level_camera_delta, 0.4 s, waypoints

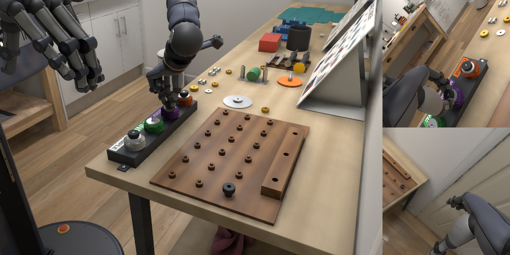R -168 140 369, 0 100 0, 96 0 -27, 96, tips 15 -12 123, 21 106 124, 4 106 125, -13 107 122, -28 104 102. L -60 395 799, 0 100 0, 57 0 -82, 17, tips 15 -31 124, 24 -62 125, 7 -64 125, -10 -43 56, -22 -42 51. Base. Camera 472, 0 51 86, 100 1 0

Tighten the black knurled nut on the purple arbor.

R499500500500500500500 L499500500500484500502t500502500i500498500m500498500r500500500l500500500 B500500500
